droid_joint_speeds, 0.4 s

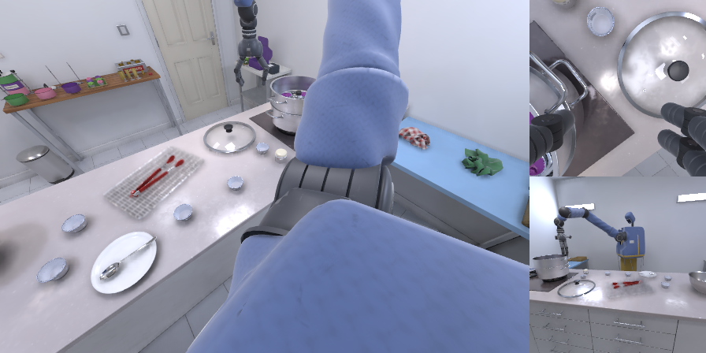R joints -16 125 -7 80 -71 37 66, 589 -888 317, -1 -1 -100, 92 39 -2, 88, tips 0 -57 177, 15 54 178, -15 54 178. Torso joints 751. Base. Head -62 48. Camera 91 -80 664, 31 -59 -75, -88 -47 0

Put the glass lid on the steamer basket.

[-0.35, -0.02, 0.41, -0.01, 0.00, -0.09, 0.88, 0.42, 0.000, 0.000, 0.000, 0.000, 0.000, 0.000, 0.000, 0.000, 0.000, 0.000, 0.000, 0.000, 0.000, 0.00, 0.00]
